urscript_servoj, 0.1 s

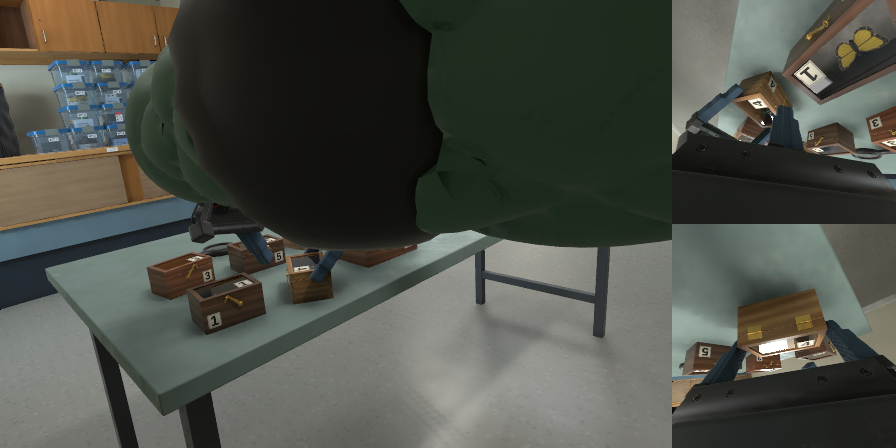R joints 79 -3 -77 42 89 -54 -27, 1055 268 51, 27 58 -77, -91 42 0, 110. L joints 91 36 -97 50 121 -71 -53, 1064 356 87, 14 -47 -87, 89 45 -10, 0. Torso joints 568. Camera 423 628 298, 81 -53 -24, -57 -82 -9
servoj([1.3857, -0.0546, -1.3457, 0.7320, 1.5617, -0.9351, -0.4697]) # right
rq_move(0) # right
servoj([1.5855, 0.6276, -1.6910, 0.8694, 2.1047, -1.2469, -0.9329]) # left
rq_move(255) # left
set_torso([0.568])

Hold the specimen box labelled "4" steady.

servoj([1.3752, -0.0781, -1.3455, 0.6894, 1.5656, -0.9227, -0.4958]) # right
servoj([1.5860, 0.6282, -1.6915, 0.8710, 2.1040, -1.2464, -0.9319]) # left
rq_move(254) # left
